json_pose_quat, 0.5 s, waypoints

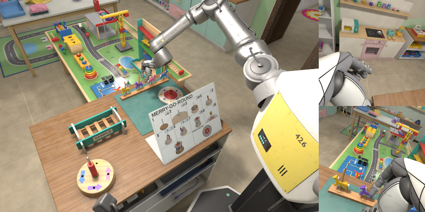R 448 -706 198, 22 8 -97, 31 -95 -1, 13, tips 15 30 134, 16 71 135, 7 47 81, -11 43 71. L 658 137 559, 13 -73 -67, -86 -42 30, 104, tips 9 10 133, 25 -112 135, 7 -113 135, -11 -113 131. Base. Camera 540 265 1009, -13 -67 -73, -99 16 3
{"right": {"position": [0.448, -0.706, 0.198], "rotation": [0.021, -0.981, -0.153, -0.118], "gripper": 0.013, "thumb": [0.015, 0.030, 0.134], "index": [0.016, 0.071, 0.135], "middle": [0.007, 0.047, 0.081], "ring": [-0.011, 0.043, 0.071]}, "left": {"position": [0.658, 0.137, 0.559], "rotation": [0.319, 0.805, -0.433, 0.250], "gripper": 0.104, "thumb": [0.009, 0.010, 0.133], "index": [0.025, -0.112, 0.135], "middle": [0.007, -0.113, 0.135], "ring": [-0.011, -0.113, 0.131]}, "base": [0.000, 0.000, 0.000]}

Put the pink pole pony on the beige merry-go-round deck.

{"right": {"position": [0.364, -0.839, 0.173], "rotation": [0.018, -0.984, -0.151, -0.088], "index": [0.016, 0.072, 0.135], "middle": [0.006, 0.047, 0.080]}}
